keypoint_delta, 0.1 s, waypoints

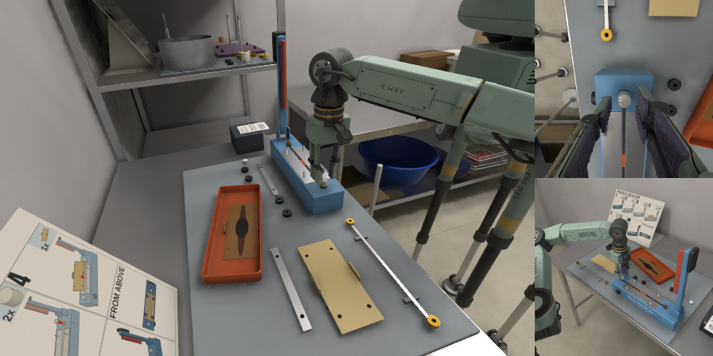R 120 362 561, 0 100 0, -96 0 -29, 31. Base. Camera 1281, -3 55 84, 100 6 0

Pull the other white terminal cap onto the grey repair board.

R498513499501500501501501501 B500500500
